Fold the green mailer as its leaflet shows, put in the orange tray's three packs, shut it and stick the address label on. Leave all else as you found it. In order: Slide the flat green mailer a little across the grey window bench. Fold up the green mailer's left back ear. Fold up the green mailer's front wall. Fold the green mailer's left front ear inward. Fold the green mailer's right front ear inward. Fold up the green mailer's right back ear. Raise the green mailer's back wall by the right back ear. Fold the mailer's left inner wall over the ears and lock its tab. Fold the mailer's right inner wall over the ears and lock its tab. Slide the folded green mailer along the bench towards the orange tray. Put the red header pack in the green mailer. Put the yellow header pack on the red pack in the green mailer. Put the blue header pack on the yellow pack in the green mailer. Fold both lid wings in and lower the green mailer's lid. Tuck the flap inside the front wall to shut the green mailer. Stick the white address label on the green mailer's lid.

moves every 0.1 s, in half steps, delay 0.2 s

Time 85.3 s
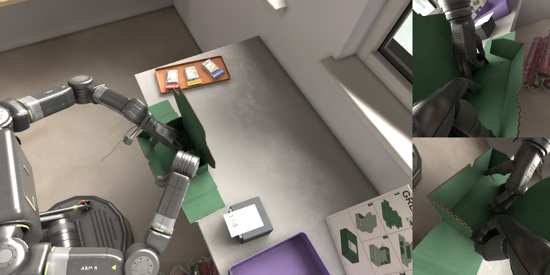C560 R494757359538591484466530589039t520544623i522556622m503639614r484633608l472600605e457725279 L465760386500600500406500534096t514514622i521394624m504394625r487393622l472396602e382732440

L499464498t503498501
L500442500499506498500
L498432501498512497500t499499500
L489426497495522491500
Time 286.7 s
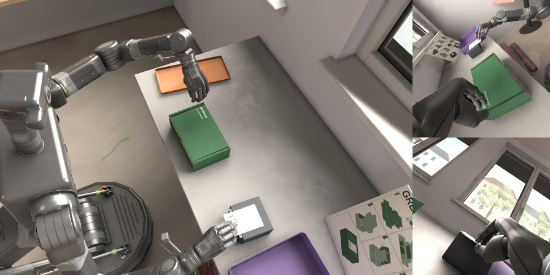C560 R521745308572549549540413528000t515540624i521554626m504555625r487553622l472550609e410775263 L491731429500600500452500588009t515466624i521442625m504441625r488441621l472438609e412710463

hold
R497486499
R497470499
R496448498
R493430495t502513495i500489496r500498499
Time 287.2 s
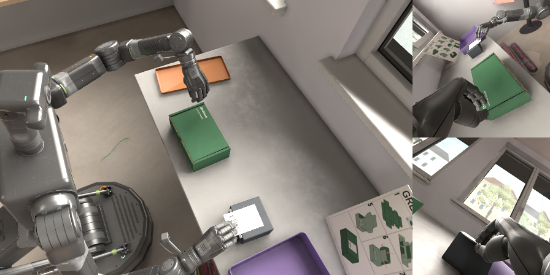C560 R521744308572549549541413528000t515541623i520554626m504554625r488552622l472550609e410775263 L491731429500600500452500588009t515466624i521442625m504441625r488441621l472438609e412710463

R491416496
R488412503e550490499
R483418526e553496515
R476434554t502511496m500495498e552504534
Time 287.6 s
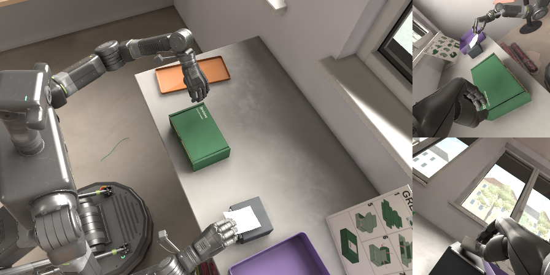C560 R521732308571550549541413528000t515543623i521553626m504554625r488550621l472550609e416773261 L491731429500600500452500588009t515466624i521442625m504441625r488441621l472438609e412710463

R473460581502498499500e538514557 L498498501
R470482596e521522576
R468494604502498496500e510526589
R466496605502498496500e504526595
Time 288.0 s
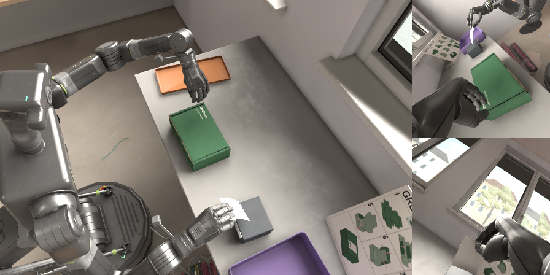C560 R517719318571550550541413528000t515543623i521553626m504554625r488550621l472550609e426774267 L491731429500600500452500588009t515466624i521442625m504441625r488441621l472438609e412710463

R468498604502496496500e500520592
R471494605e501510569
R470498603501498497500e506502543
R469496601502498496500e510498533
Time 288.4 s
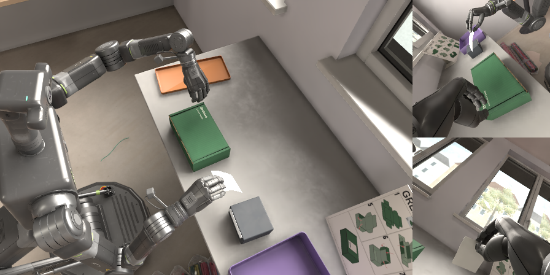C560 R511718340571547552539412527000t515542623i521553626m504554625r488550621l472550609e428779286 L491731429500600500452500588009t515466624i521442625m504441625r488441621l472438609e412710463

R469498601e513498534
R470498603502498496500e518494538
R471498602e521492541
R471498602502498496500e525490543
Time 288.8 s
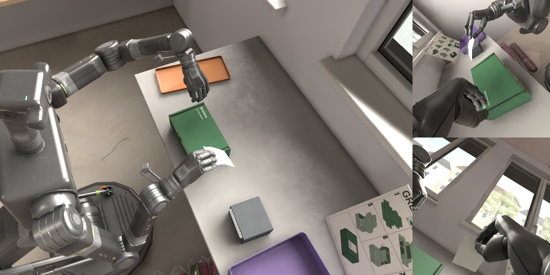C560 R505718362572546553537411527000t515542623i521553626m504554625r488550621l472550609e429779295 L491731429500600500452500588009t515466624i521442625m504441625r488441621l472438609e412710463

R470498600e526488540
R472502591502496499500e526486536
R478516566502498499500e515492514
R487530538501498497500e501500495
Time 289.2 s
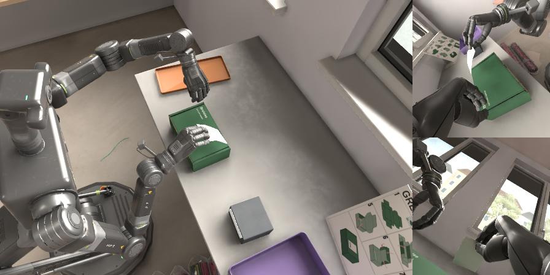C560 R499718384572543554535410526000t515542623i521553626m504554625r488550621l472550609e434778304 L491731430500600500452500588009t515466624i521442625m504441625r488441621l472438609e412710463

R493524516t502510496i499489495m500495496e498502489
hold
hold
R501498497
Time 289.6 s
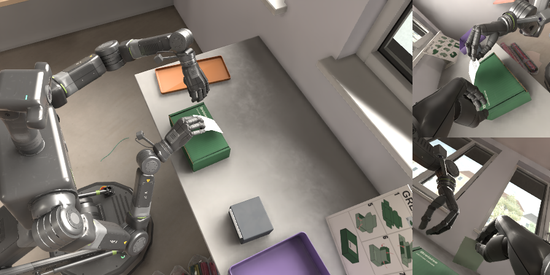C560 R496722394572542555533409526000t515542623i521553626m504553625r488550621l472550609e435777305 L491731430500600500452500588009t515466624i521442625m504441625r488441621l472438609e412710463

hold
R497506495500498500500e505498485
R493520492501492502500e514496460
R491528489501490502500e511498447
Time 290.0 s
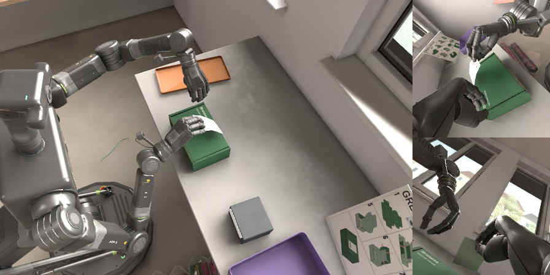C560 R496722394572542556533409526000t515542623i522552625m504553624r488550621l472550609e435777305 L491731430500600500452500588009t515466624i521442625m504441625r488441621l472438609e412710463

R487530486500490500500e496502454
R483526487e482508469 L505498485
R480524489e474510478 L516500463
R481522490 L522502443
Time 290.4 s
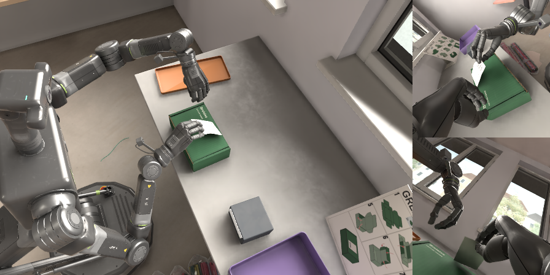C560 R494728393568542560532409528000t515542623i522552625m504553624r488550621l472550609e436777296 L491731430500600500452500588009t515466624i521442625m504441625r488441621l472438609e412710463

R484522488 L527502436e531494473
R485522490 L529502435
R486522492 L529502435
R489522493 L526502434
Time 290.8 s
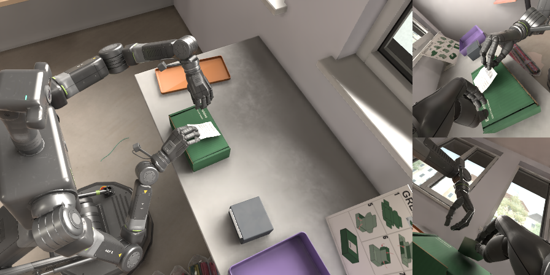C560 R491733391568542560532409528000t515542623i522552625m504553624r488550621l472550609e430779293 L495732420500600500452500588009t515466624i521442625m504441625r488441621l472438609e416709459

R492522493 L526504434
R494516497 L525508439
R496508498 L523516447
R497502499 L516526463
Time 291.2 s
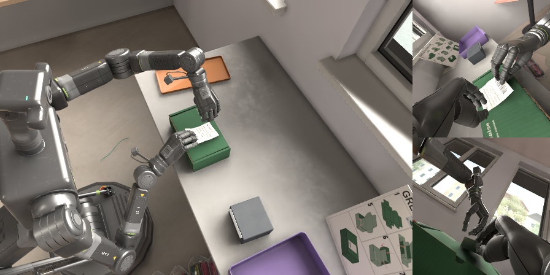C560 R489738389568542560532409528000t515542623i522552625m504553624r488550621l472550609e424781290 L502733406500600500452500588009t515466624i521442625m504441625r488441621l472438609e423709451

L506536483
Ri498489495m500496498 L500538496
L498532501
L498524501e495510503
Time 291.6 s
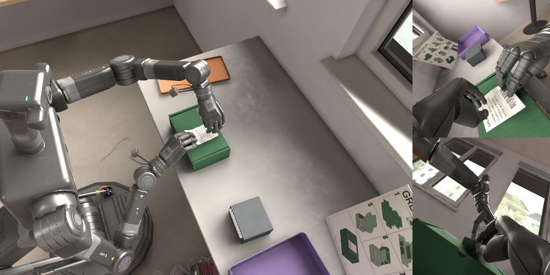C560 R488739389568542560532409528000t515542623i522552625m504553624r488550621l472550609e423781290 L505738398500600500452499588009t515466624i521442625m504441625r488441621l472438609e427711446

R499500498 L498522501e495508503
L498524501i500499500
R500504500 L498526501
R500502500 Lt501501500i499499500
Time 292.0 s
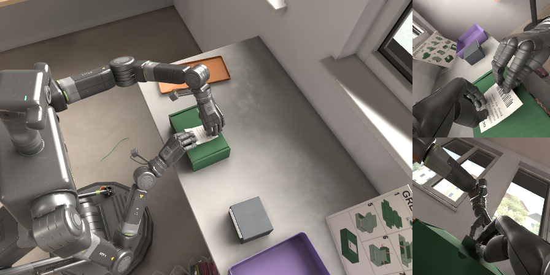C560 R488739389568542560532409528000t515542623i520552625m504552623r488550621l472550609e422781290 L505742398501600500452500588009t515465624i521442625m504441625r488441621l472438609e426713446

hold
R500498500 Lt501501501
hold
L498524501t501495499i500502500m500501500
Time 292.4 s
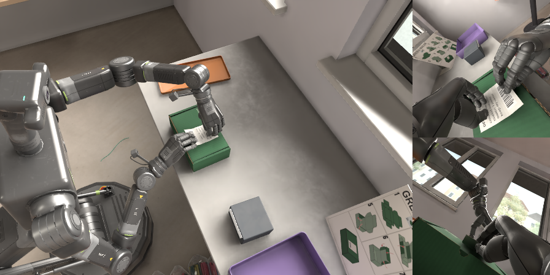C560 R488740389568542560532409528000t515542623i519552625m504552623r488550621l472550609e422781290 L505742398501600500452500588009t514465624i521442625m504441625r488441621l472438609e426713446

Lt502490497i500505498m500502499
Rt501512496m501498499 Lt502490497m500503499
Lt501492498i500504499
R502498499 Lt500499500i500501500m500499501r500505500l500506500
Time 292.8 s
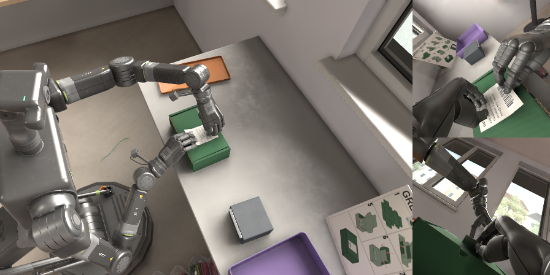C560 R488740389568542560532409528000t515542623i519552625m504552623r488550621l472550609e422781290 L505742398501600500452500588007t515464624i521442625m504442625r488441621l472438609e426713446

hold
hold
R502498499t501508497i500491496m500499500 Lt500503501
R502496499t500503499i500497499 Li500499501
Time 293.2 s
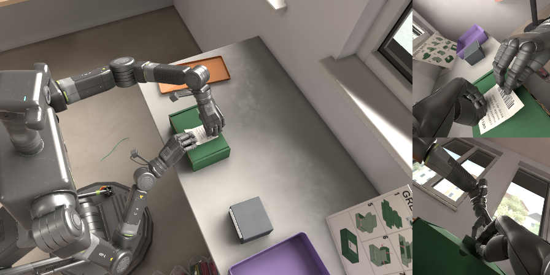C560 R488740389568542560532409528000t515542623i519553625m505552623r488550621l472550609e422781290 L506743397501600499452501588000t516458622i520445624m504445623r488444621l472442609e426714446

R500494500t500499500i500501500m500501500r500501500 Lt499505501i500498501
R497492499t500499500i500501500m500501500r500502500l500502500
R491494496t500498500i500502500m500502500r500503500l500503500 Lt499506502m500497502
R481498490t500497500i500502500m500503500r500503500l500504500 Lt500504501
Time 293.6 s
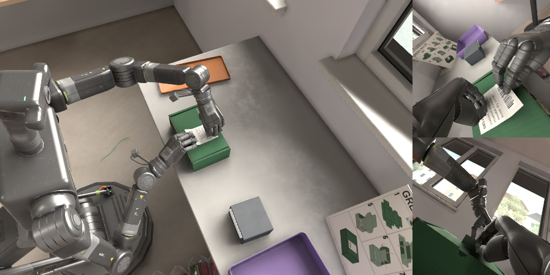C560 R488740389568542560532409528000t516541624i519554625m505553624r488550621l472550609e422781290 L506743397501600499452501588000t516458622i520445624m504445623r488446621l472444609e426714446

R472498488t500494500i500507500m500506500r500508500l500506500 Lt500501501i500499501m500498501
R464494486t500493500i500508500m500507501r500509500l499509500
R460494484t500494499i501506500m500506501r500509501 L499522505503498501500i500499501
R457494481t501496499i501503500l500508501 L500522507
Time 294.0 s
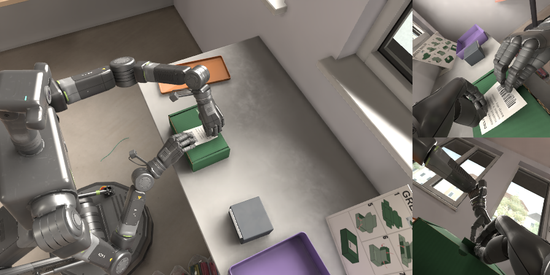C560 R486740388568543560532410528006t515535625i520557625m505556624r488554621l473554609e420781289 L505743397501600499452501588000t517459622i521445624m504445623r488446621l472444609e426714446

R451494480t502497499i501501500m500502501r500503501 Lt497503501i500497501r500498500l500498500
R447500477498500504500t503498499e464500474 Lt497504501m500497501r500495500l500494500
R455514478491504512500t502500500 Lm500498501
R468530484483506522500t501500501 Lt497505502i500497502
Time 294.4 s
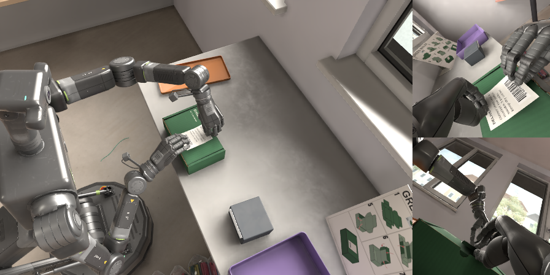C560 R479739385568542560531409528018t513529624i520563625m504562625r488563622l472564609e414782286 L505743397501600499452501588000t519458622i521446623m504444624r488446621l472444609e426714446

R471540487479508528500 Lt497502501i500498501
R474542487478508529500t502488504 Lt497500500i500499501m500499501
R479534491484504521500t502478507 Li500498501
Rt501468510 Lt497502501
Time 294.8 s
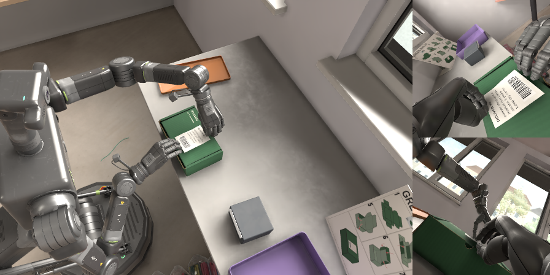C560 R473743381566552554540415533004t514544620i521563625m504563625r488563622l472565610e410782285 L505743397501600499452501588000t519459622i521446624m504443624r488441621l472438609e426714446

Rt502461511 Lt497504501i500496501m500498501
R493518500t502454511 Lt497503501
Rt502449510
R494512501t503444509e511500496 Lt497501501i500498501
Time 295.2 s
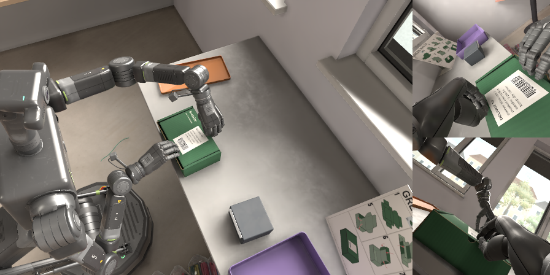C560 R471746379562562548550422538000t515556616i521564625m504563626r488563622l472565610e410782287 L505743397501600499452501588000t519458622i521447623m504443625r488441621l472438609e426714446

R498496504t503443509e539496500 Lt497497500i500500501m500501500
R500484504496498505500t504445508e550494510 Lt497496499i500501500
R503476505t505449506e542494520
R490480506498504504500e516500532 L500514504t497499500i500500501
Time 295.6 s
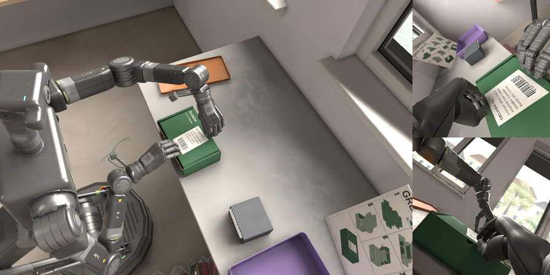C560 R472744380562562548550422537000t516548619i521563625m504563626r488563622l472565610e415782287 L505743398501600499452501588000t519458622i521446623m504442625r488441621l472438609e426714446

R465486507498514504500e488504544 L500498504t497502501i500498501
R445498509498522504500t503470499e473506548 L500484504503498501500t497503501m500499500
R434508510498526501500t503474499e463506544 L498474504500494500500t498503501i500497501
R444528512498520501500t503482499e461504520 L496472500499492498500t499507502i500496501m499498501
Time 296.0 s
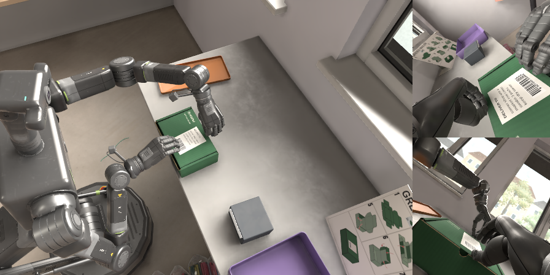C560 R470739381563563544552423536023t517524626i521563625m504563626r488563622l472565610e419782294 L505742398500600500452500588000t517458622i521446624m505443624r488441621l472438609e426713446

R470546508t504491499e470502480 L497484502i500497501
R492554502t501504500e486498452
R500568500498498501500t500507500e496498442 Lm500499500
R511568503498496504500t499505500
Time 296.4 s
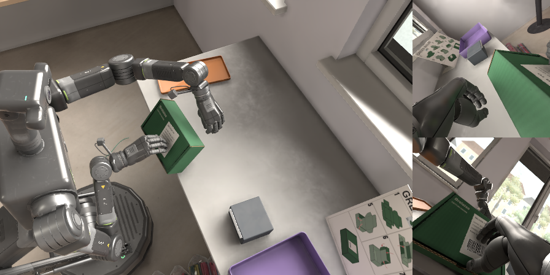C560 R460742382569563535557423529042t518507626i521564625m504563626r488563622l472565610e413783299 L505738399500600500448500586008t515464624i521442625m504442625r488441621l472438609e426711447

R525562511494496506500t499501501i500490499
R539552519492498507500t498496501i500481497
R544546523i499474496
R542540524491500508500t499488502i499468494
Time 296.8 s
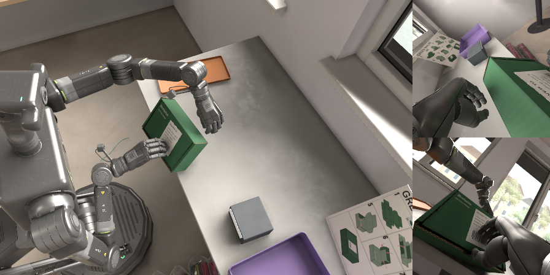C560 R460747381569561539554421528027t517530624i521582627m504563626r488563622l472565610e413782290 L504738398501600500448500586010t515466625i521441625m504441625r488441621l472438609e426711447

R504502502500500500500t499484502i499469493m500503500r500503500l500504500 L504502502
R503506501t499479502i499476494m500510500r500510500l500509500
Rt499483500i499479493l500509500 L504504502
R505504504497500502500t500489499i500500498
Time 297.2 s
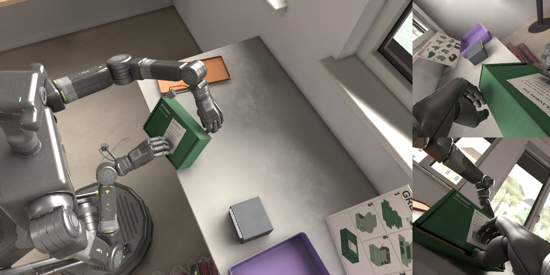C560 R462746382569559541553420527028t516526625i522576627m504563626r488564622l472566610e415782291 L504738398501600500448500585010t515466625i521442625m504441625r488441621l472438609e426711447

R496496500t500503499i500513503
Rt500509500i500516505m499502500
Rt500509500i500513504
hold
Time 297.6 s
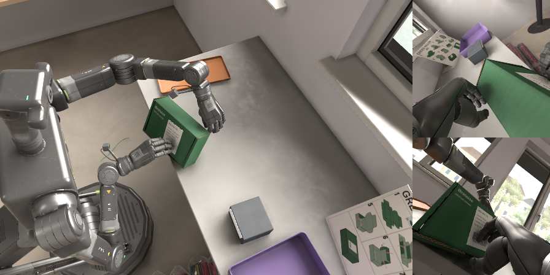C560 R463748383569560541554420528039t515512624i521559622m504572625r488573622l473574610e415783291 L505739399500600500448500586010t515466625i521441625m504441625r488441621l472438609e426711447

Ri500504501
Ri500504501
Rt500501500
Ri500504500
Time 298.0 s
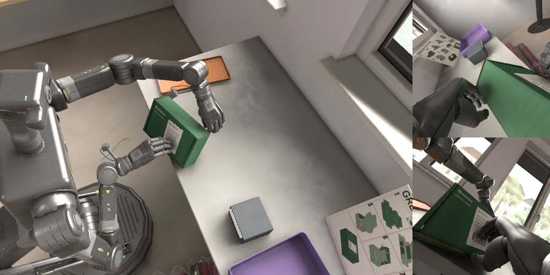C560 R463747383568560541554420528036t515520625i521570625m503573625r488573622l473575610e414782291 L505739399500600500448500585010t515466625i521441625m504441625r488441621l472438609e426711447

L494500506
L489500520500498500500
L482500533498494501500
Ri501500500 L474502536496486505500
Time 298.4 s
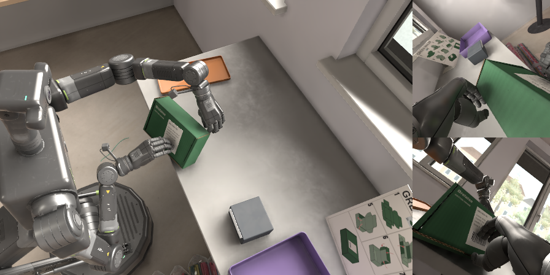C560 R463747383568560541554420528037t515521625i521573625m503573625r488573622l473575610e414782291 L505739399500600500448500585010t515466625i521441625m504441625r488441621l472438609e426711447

Ri500498500 L468506532494478510500
L464508530492472514500
L462508527491474512500
L463506524492478509500
